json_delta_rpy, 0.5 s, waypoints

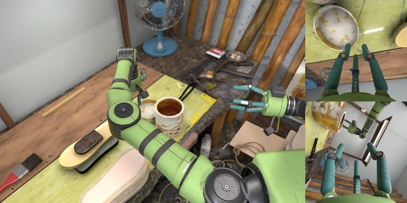R 398 66 205, 33 94 0, -82 29 50, 65. L 562 417 68, 0 1 -100, -87 50 0, 33. Camera -149 359 754, 72 -2 -70, -7 -100 -5

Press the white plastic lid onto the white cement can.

{"right": {"position": {"x": 0.1, "y": 0.1, "z": -0.1}}, "left": {"position": {"x": -1.3, "y": 0.0, "z": -46.4}, "rotation": {"roll": -0.7, "pitch": 0.1, "yaw": 0.0}}}
